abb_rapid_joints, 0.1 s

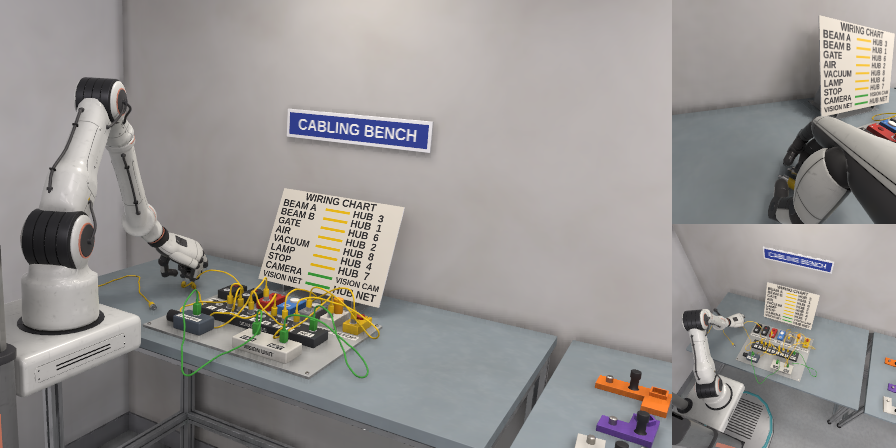R joints -27 34 115 79 -30 6, 677 232 28, 31 35 -88, 76 -65 0, 12, tips 24 43 155, 24 91 157, 9 61 105, -14 57 94, -30 55 84. Torso joints 573. Base. Camera -796 -1127 671, 85 48 -22, 50 -87 6
MoveAbsJ [-26.6,34.2,115.1,79.4,-29.8,5.7], vmax, fine, tool0;
g_MoveTo 12.1;
Set_thumb [24.2,42.8,154.7];
Set_index [24.5,91.0,156.6];
Set_middle [9.0,61.4,105.3];
Set_ring [-14.3,56.8,94.0];
Set_little [-30.0,55.0,84.4];
Set_torso [572.6];
Set_base [0.0,0.0,0.0];

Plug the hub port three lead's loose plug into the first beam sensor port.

MoveAbsJ [-26.7,34.2,114.8,79.4,-29.4,5.0], vmax, fine, tool0;
g_MoveTo 11.8;
Set_thumb [24.2,43.0,154.7];
Set_index [24.5,90.5,156.5];
Set_middle [9.0,61.5,105.6];
Set_ring [-14.4,57.3,93.8];
Set_little [-30.0,55.4,84.3];
Set_base [-0.1,-0.1,0.0];
